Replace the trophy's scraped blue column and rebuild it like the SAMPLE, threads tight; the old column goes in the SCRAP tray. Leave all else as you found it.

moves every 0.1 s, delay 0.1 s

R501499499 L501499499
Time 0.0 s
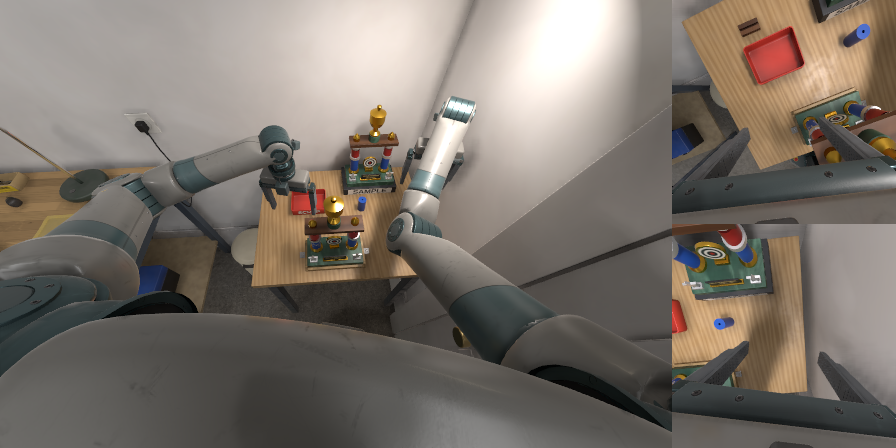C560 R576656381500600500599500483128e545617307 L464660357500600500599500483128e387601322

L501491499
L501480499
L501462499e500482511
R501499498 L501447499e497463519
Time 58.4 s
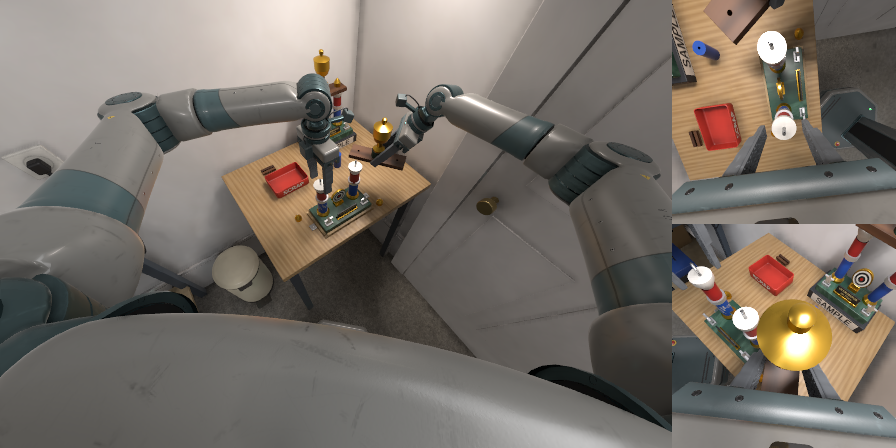C560 R534643398451585519537501593057e614575314 L488637364499600500558500419065e405571344

R517543510500523500500e499521493 L500502498501500500460
R518543510500524500500e496520495 L500499498500500500460
R518544510500524500500e494521495 L500499499500500500490
R517543510501524500500e491522497 L500499499500500499490
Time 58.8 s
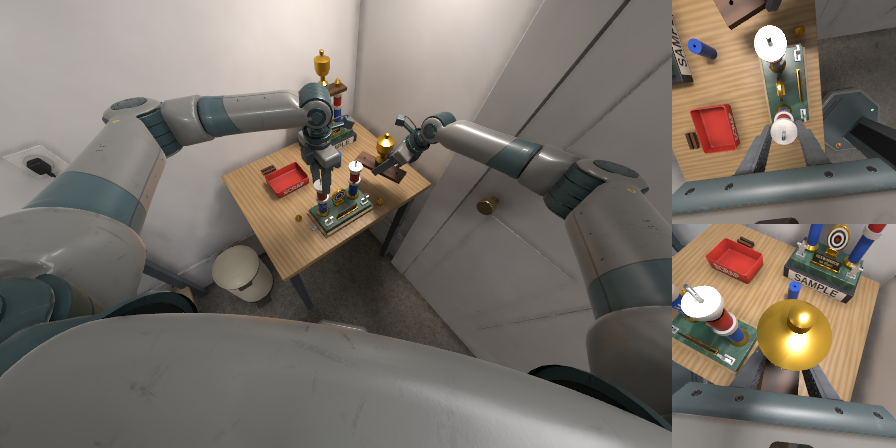C560 R540658402458585531561501579057e615582311 L488640364499600500558501419045e406573344

R514543508501520500500e488523498 L500499499500500499490
R511540506501516500500
R507534503501510500500 L500499499500500500500
R503527501
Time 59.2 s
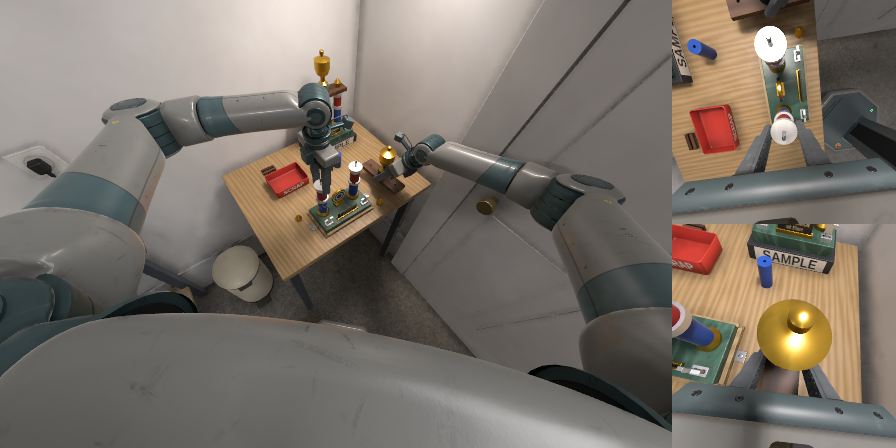C560 R546675406468585542580501561057e611591309 L488640364500600500558500419045e405573344

R502515499
hold
hold
hold
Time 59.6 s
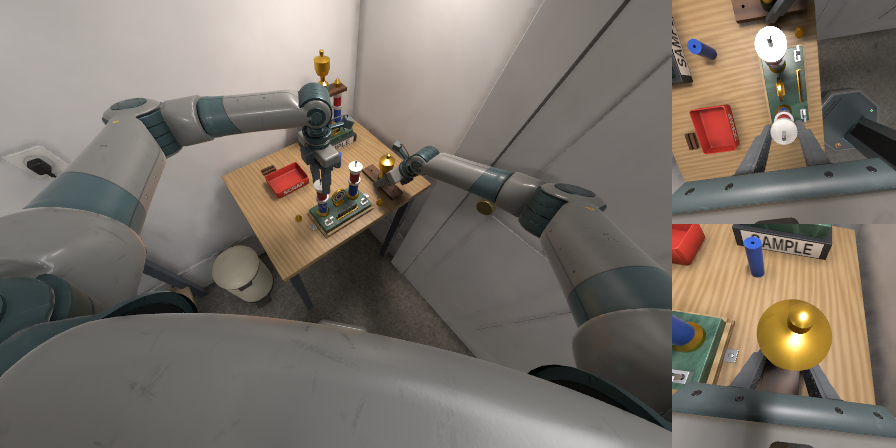C560 R546681406469585543581500558057e610594309 L488640364500600500558500419045e406573344

hold
R499498499
L500494498
L500484498
L500471499
L500458499
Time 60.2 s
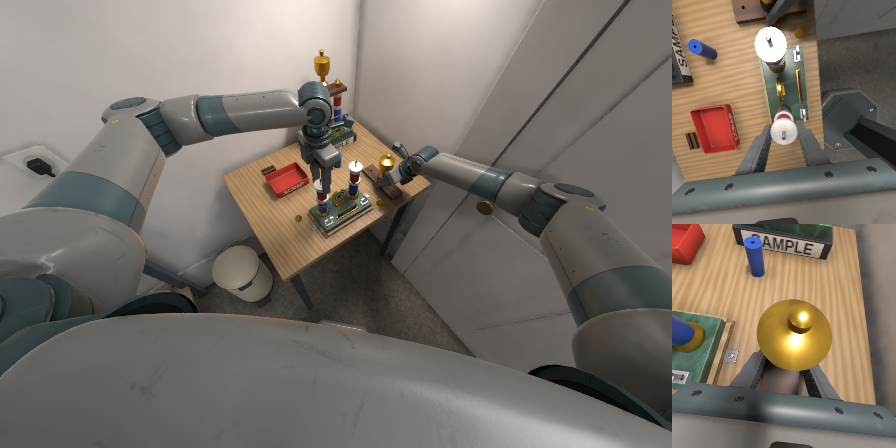C560 R546681406469585543581500558057e610594309 L488638364500600500558500419045e405571344

L498457495
L494463488
L489482479
L485500473
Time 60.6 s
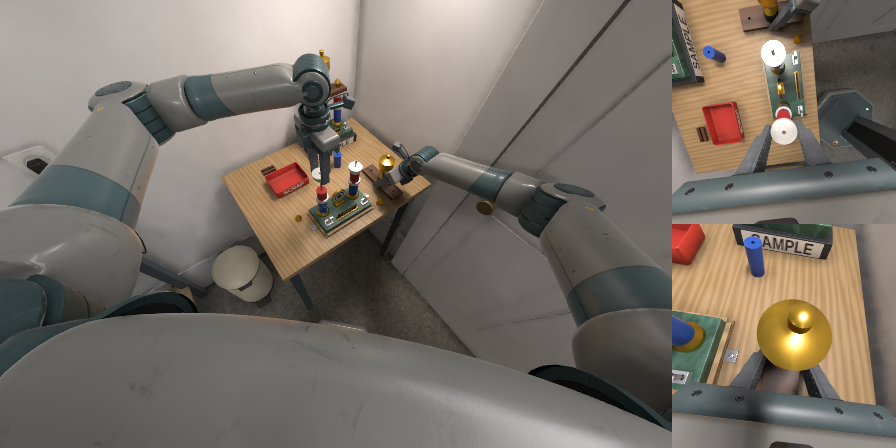C560 R546681406469585543581500558057e609594309 L487625362500600500558500419045e403565344

L483522470e483511491
L484540472
L486552475
L488557477
